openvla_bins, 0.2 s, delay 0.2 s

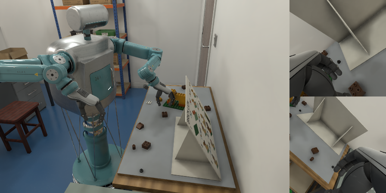R -211 89 778, 3 89 46, 98 6 -18, 43, tips 15 18 125, 21 76 125, 4 76 125. L 116 43 1115, 3 88 47, -100 3 2, 43, tips 15 -18 124, 22 -76 125, 5 -76 125. Base. Camera 659, -4 -88 -47

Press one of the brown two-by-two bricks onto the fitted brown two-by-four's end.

128 128 128 128 128 128 115 128 128 128 128 128 128 128 128 128 128 128 128 128 128 128 115 128 128 128 128 128 128 128 128 128 128 128 128
